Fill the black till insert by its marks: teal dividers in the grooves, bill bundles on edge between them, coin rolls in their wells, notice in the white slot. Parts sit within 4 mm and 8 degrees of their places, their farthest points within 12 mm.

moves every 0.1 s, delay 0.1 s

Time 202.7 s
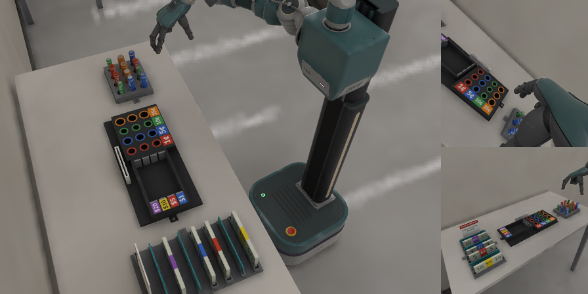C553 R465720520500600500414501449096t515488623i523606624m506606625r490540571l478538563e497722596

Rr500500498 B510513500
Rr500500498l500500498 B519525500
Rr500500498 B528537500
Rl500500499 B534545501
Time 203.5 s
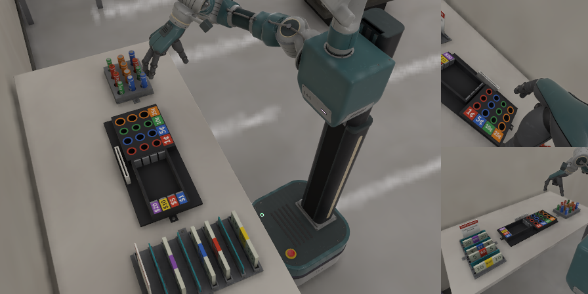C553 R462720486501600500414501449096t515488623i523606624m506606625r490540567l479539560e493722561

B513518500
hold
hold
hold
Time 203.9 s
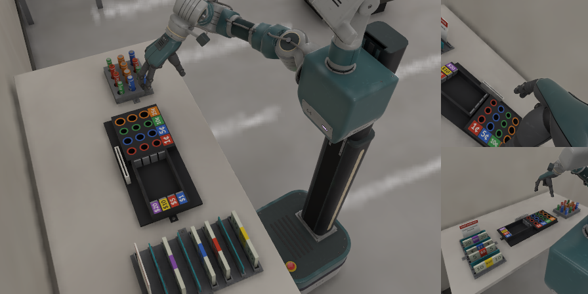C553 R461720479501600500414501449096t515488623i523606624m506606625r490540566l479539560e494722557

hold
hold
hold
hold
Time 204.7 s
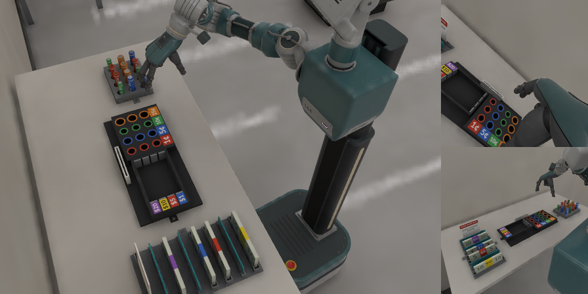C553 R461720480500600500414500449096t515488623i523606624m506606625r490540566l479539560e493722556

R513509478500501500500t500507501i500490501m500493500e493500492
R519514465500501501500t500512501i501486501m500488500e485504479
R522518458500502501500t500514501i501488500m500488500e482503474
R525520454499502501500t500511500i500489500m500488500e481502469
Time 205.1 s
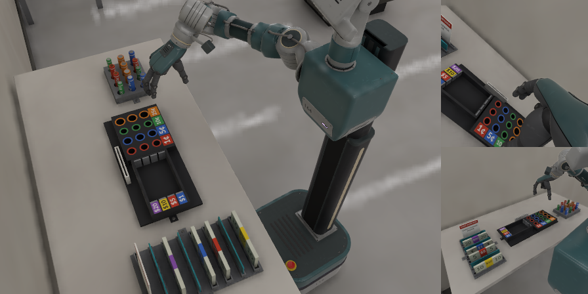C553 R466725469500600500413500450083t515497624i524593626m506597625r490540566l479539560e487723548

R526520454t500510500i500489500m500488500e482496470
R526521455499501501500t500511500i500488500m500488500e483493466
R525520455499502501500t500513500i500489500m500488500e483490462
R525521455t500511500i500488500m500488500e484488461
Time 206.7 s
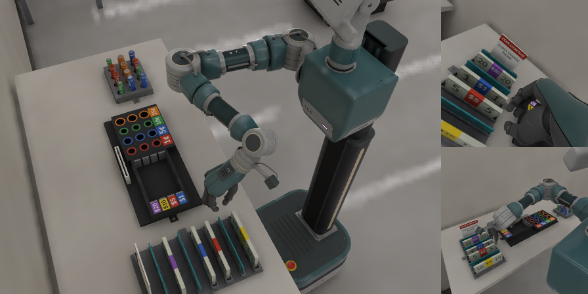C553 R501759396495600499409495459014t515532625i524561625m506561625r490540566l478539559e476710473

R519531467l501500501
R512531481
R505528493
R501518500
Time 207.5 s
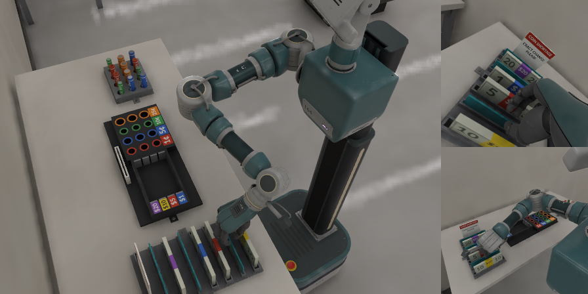C553 R508775382495600498408494461014t515532625i524562626m506561625r490540567l479539560e483719458

hold
R501499500
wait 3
R501507500500501502500t500506500i500494500m500495500
R501515500499502504500
R502516500t500506500i500494500m500495500
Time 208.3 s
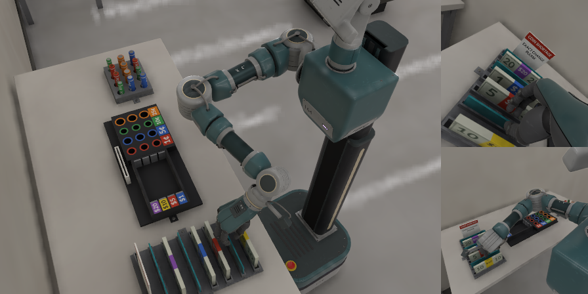C553 R508777382493600498408493462009t515535625i524559626m506559625r490540567l479539560e484720457

R502512501t500505500i500494500m500495500
R501507501t500505500i500494500m500495500
Rt500503499i500497499m500499500
Rt501508497i499496498m500498498r500500498l500500499
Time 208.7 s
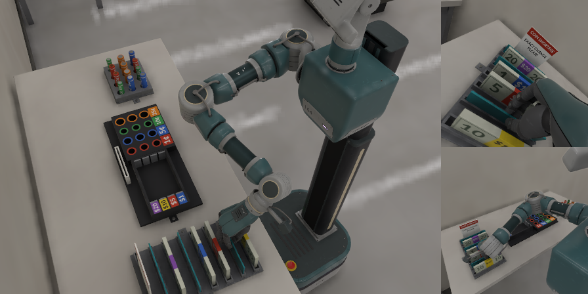C553 R508781382491600497408491463001t515538625i524554627m506554626r490540567l479539560e485722457

R501501500t501513495i498494497m500496497r500500497l500500497
Rt502517494i498495497m500495497
R501500500i498495497r500500497l501500497
R501497500t502516494i499495497r500500497l501501497
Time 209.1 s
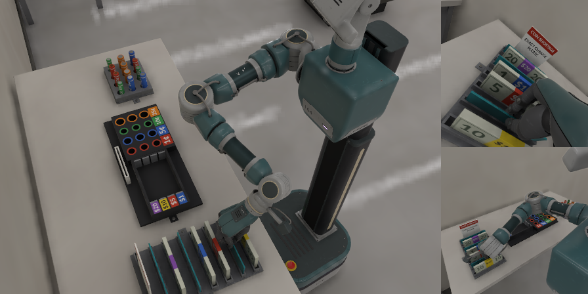C553 R508782382491600497408491463000t515538625i524552626m506553625r490540564l479539557e485722457

R501492500t502515494i499495497r500500497
R500483501
R498475503i498495497r500500497l500500498e496490505
R491468512
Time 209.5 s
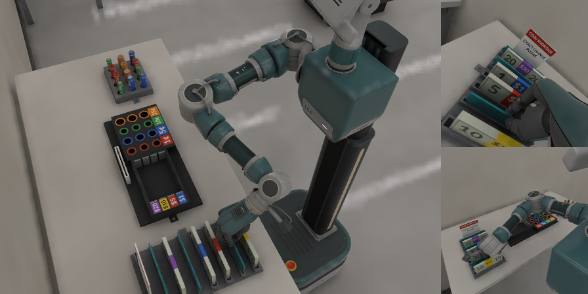C553 R508777382491600497408491463000t515538624i524552626m507553624r490540561l479540555e484719458

R482466523i499496497r500501497l500500498
R473471532
R469479536501500499500
R468487539i499494497r500501499l500501499
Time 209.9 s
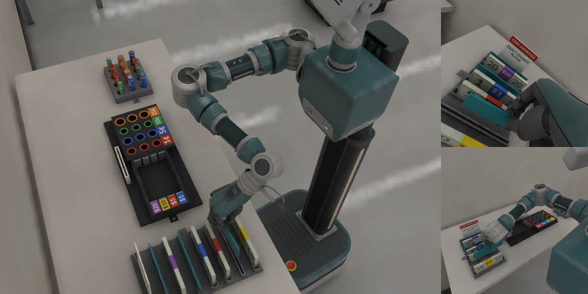C553 R501766390491600497408491463000t515539624i524553626m507554625r490541558l479540552e478713467

R468490539
R468493539e488499555
R467495539i498493497r499501499l500501499e492500557
R467498540
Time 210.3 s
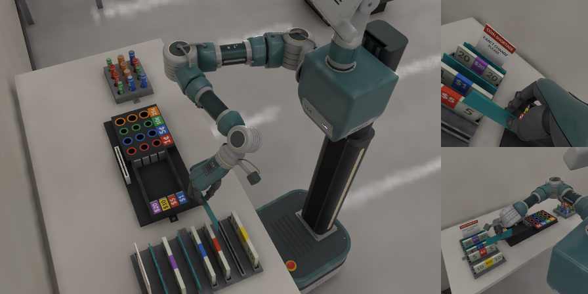C553 R487761407492600498408492462000t515540624i524554625m507555625r490541557l478541552e472710489

R467499540
R467499540500500500500
R467501539
R467505539
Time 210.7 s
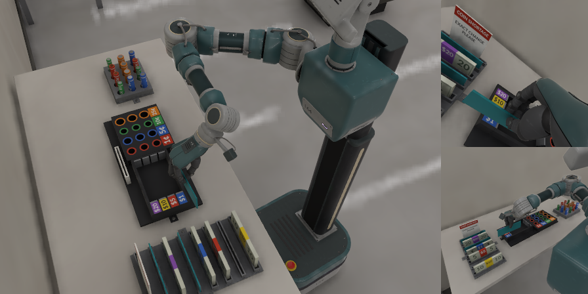C553 R473761424492600497408492462000t515540624i524554625m507555625r490542556l478542551e473710513

R469508537
R477513529500499500500
R486516518
R494515508t503513495m499494497r500501499
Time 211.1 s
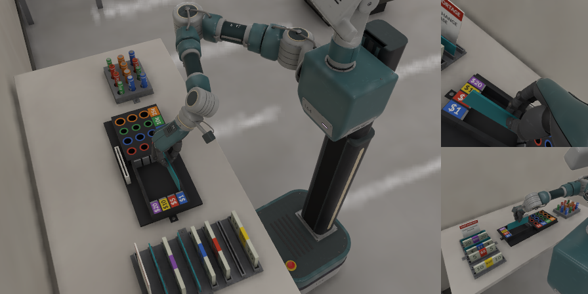C553 R461764439493600497408492462000t515540624i524554625m507555625r490542556l478542551e478711533

R498510502
hold
hold
hold
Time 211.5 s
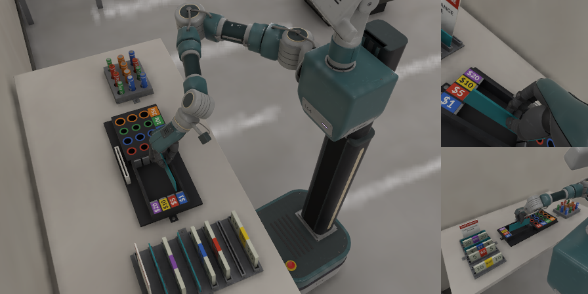C553 R459769441493600497408492461000t515540624i524554625m506554625r490543556l478542551e479713535

hold
R501503498504502502500
R501506497507502503500
R501506496506502502500
R501504498
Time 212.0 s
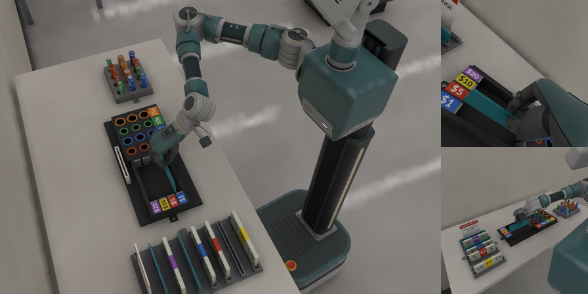C553 R459771441490599503408492463000t515540624i524554625m506554625r490543556l478542551e477714530

R502503500
R502503501
R501503500
R501503499
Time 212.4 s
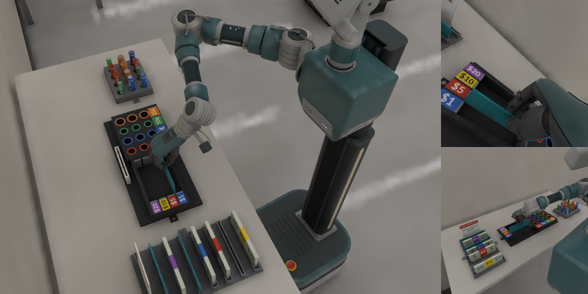C553 R459772441490599504407493463000t515540624i524554625m506554625r490543556l478542551e477714530

hold
hold
hold
R501495500
R501490500
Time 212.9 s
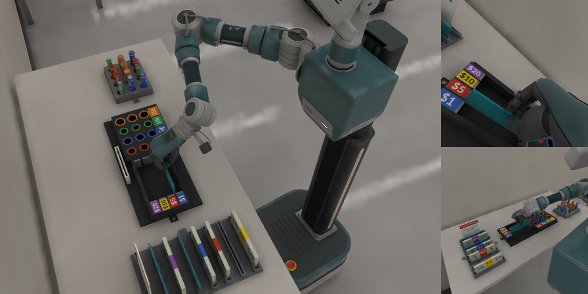C553 R459773441490599504407492463000t515540624i524554625m506554625r490543556l478542551e477715530

R501490500
hold
hold
hold
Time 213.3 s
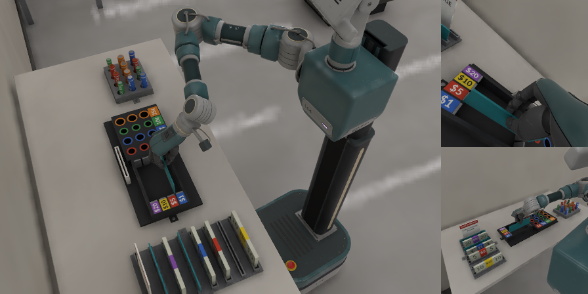C553 R459770441490599504407493463000t515540624i524554625m506554625r490543556l478542551e477713530

hold
hold
hold
R502500499
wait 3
R501500500498499500500
R500501500497498499500
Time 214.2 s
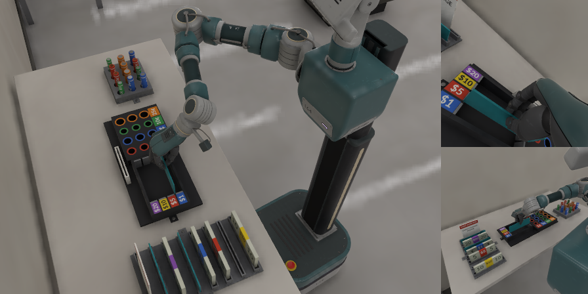C553 R459770441490599504407493463000t515540624i524554625m506554625r490543556l478542551e477713530

R501502501
R501503500
R502503499
R501503499
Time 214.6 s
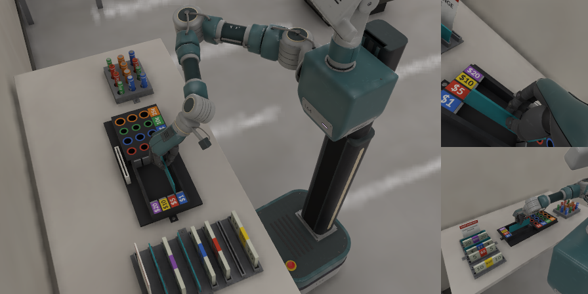C553 R458771441491600502408493462000t515540624i524554625m506554625r490543556l478542551e477714532

R501503500
R501503500
R502502500
hold
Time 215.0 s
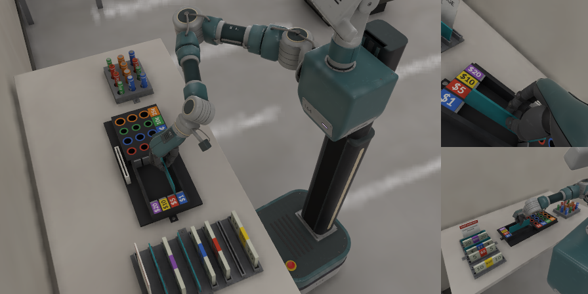C553 R458773441491600502408492462000t515540624i524554625m506554625r490543556l478542551e478715532

hold
hold
R502507499501500500500
R502514499501500501500
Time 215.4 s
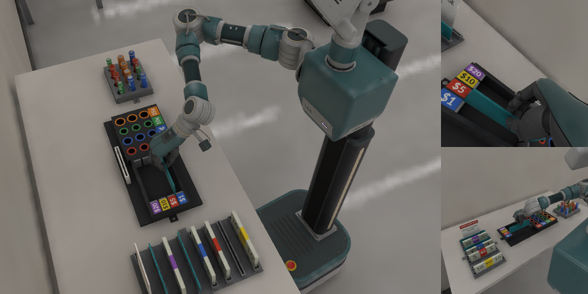C553 R458773441491600502408492462000t515540624i524554625m506554625r490543556l478542551e478715532

R502519499
R502520499
R502516500502500500500
R501511500
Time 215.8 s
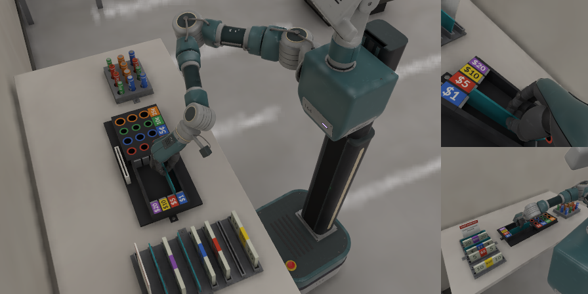C553 R458780441490599502408492462000t515540624i524554625m506554625r490543556l478542551e477718531

R501506500502500501500
hold
hold
Rt502510497i498494498m500496498
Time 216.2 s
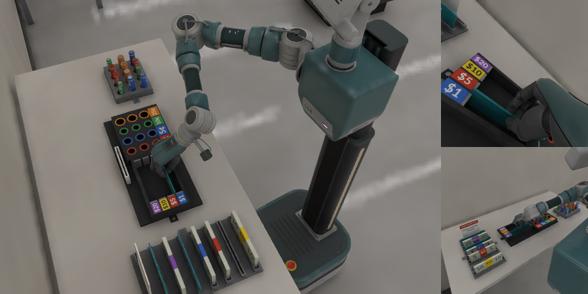C553 R458781441489599504408492462000t515540624i524554625m506554624r490543556l478542551e477719529

R501503501t501503499i499498499m500499499
Rt500499500i500501500m500501500
R501501501t500499500m500501500
R502490500500500500500t500498500i500502500m500502500e500493502
R503478497t500498500i500502500m500502500e499487501
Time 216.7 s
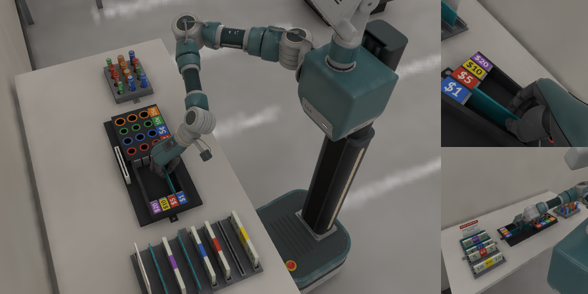C553 R458782441490599505408492462003t515538624i524555625m506556625r490543556l478542551e477719530

R506469486499500500500t500496500i500504500m500504500
R509468473i500505500r500499502l500499501
R512478460499500500500t500497500r500498506l501497503
R515489453499500499500m500502501r500499504l500499504
